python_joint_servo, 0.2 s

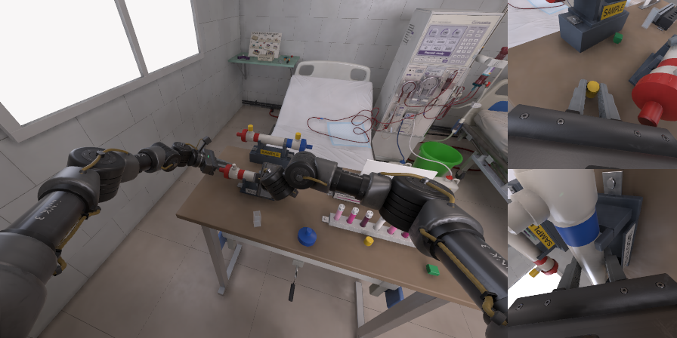R joints 74 8 -86 85 -46 -51 50, 662 54 62, 71 28 -65, -70 13 -70, 37. L joints 78 27 -117 44 2 43 -99, 756 199 25, 36 -78 -52, -91 -42 0, 20. Torso joints 756. Base. Camera 132 11 579, 74 10 -66, 13 -99 0
right.servo_j([1.287, 0.134, -1.499, 1.478, -0.798, -0.890, 0.880])
right.gripper.move(0.037)
left.servo_j([1.365, 0.468, -2.037, 0.770, 0.026, 0.744, -1.734])
left.gripper.move(0.020)
torso.move(0.756)
base.move(0.000, 0.000, 0.000)

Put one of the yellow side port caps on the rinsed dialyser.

right.servo_j([1.282, 0.132, -1.506, 1.465, -0.787, -0.877, 0.870])
right.gripper.move(0.000)
left.servo_j([1.452, 0.509, -2.052, 0.866, -0.012, 0.732, -1.717])
left.gripper.move(0.000)
